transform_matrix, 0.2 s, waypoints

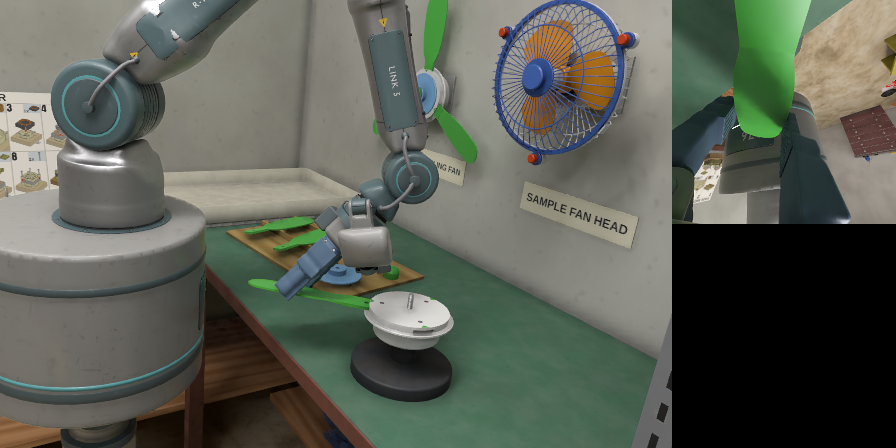R 278 -148 115, -63 17 -76, -56 -77 30, 57. Camera 34 -916 481, 36 88 -31, 93 -34 10
matrix: 0.534 -0.560 -0.633 0.278 -0.612 -0.773 0.167 -0.148 -0.583 0.298 -0.756 0.115; gripper: 0.057

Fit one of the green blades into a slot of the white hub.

matrix: 0.534 -0.561 -0.633 0.283 -0.613 -0.772 0.167 -0.151 -0.582 0.299 -0.756 0.116; gripper: 0.048
